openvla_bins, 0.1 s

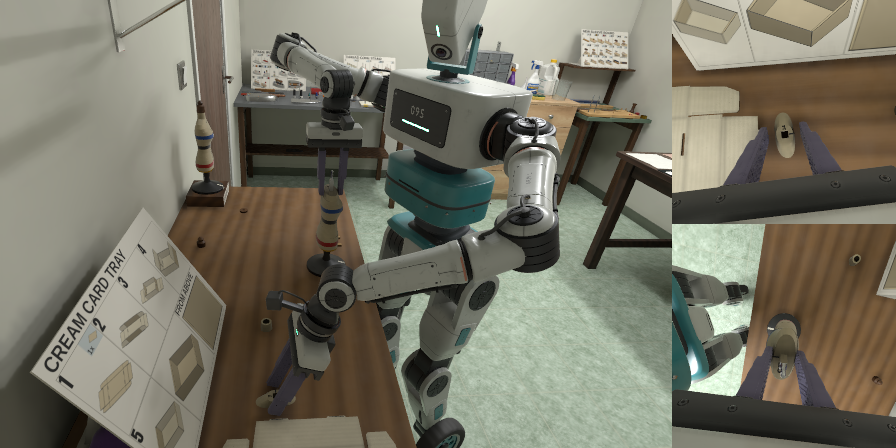R -13 -88 1047, -6 87 49, -98 3 -17, 37. L -112 314 762, -44 82 37, -18 -49 86, 50. Base. Camera 667, 7 -87 -48

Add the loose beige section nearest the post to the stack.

128 128 128 128 128 128 112 128 128 128 128 127 128 20 128 128 128
